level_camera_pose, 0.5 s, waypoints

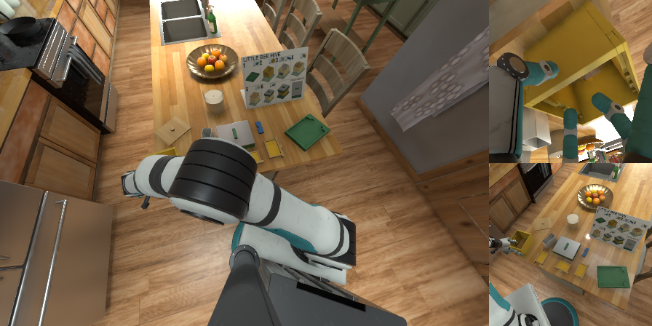R -368 716 247, -14 92 37, -32 -39 86, 53, tips 0 -35 147, 113 -36 129, 20 28 147, -21 28 147, -113 -36 129. Base. Camera 858, 0 91 42, 100 0 0
R408679312486592537468461586053t500500500i500500500m500500500r500500500l500500500 B500500500

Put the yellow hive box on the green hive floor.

R408685312486592537468461586042t500507500m497496500r504495500
